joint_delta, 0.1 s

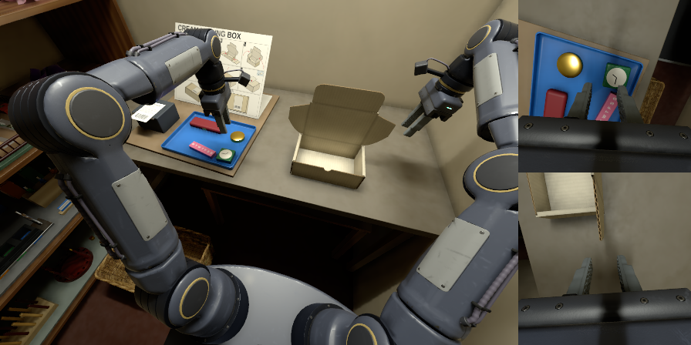R joints 3 46 13 29 -19 106 -89, 603 -268 169, -1 19 -98, 100 -1 -1, 34. L joints -7 21 -6 75 -12 83 -82, 500 262 141, 3 -10 -99, -99 -11 -2, 34. Torso joints 358. Base. Head 16 52. Camera 46 21 545, 59 17 -79, 28 -96 0

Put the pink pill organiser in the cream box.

R500502499497499499500500 L567491498514463491309500 B500500500
